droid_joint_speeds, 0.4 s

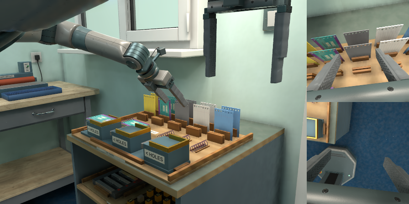R joints 120 46 -107 114 -69 87 -115, 529 -233 290, 0 0 -100, 0 -100 0, 128. L joints 92 35 -108 98 42 -59 83, 800 188 123, 70 0 -71, 0 -100 0, 86. Torso joints 711. Base. Camera 42 -500 360, 67 71 -23, 72 -69 -3

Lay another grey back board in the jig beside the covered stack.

[0.00, 0.00, 0.00, 0.00, 0.00, 0.00, 0.00, 0.00, -0.04, -0.06, -0.04, -0.16, 0.00, 0.10, -0.02, 0.33, -0.002, 0.000, 0.000, 0.000]
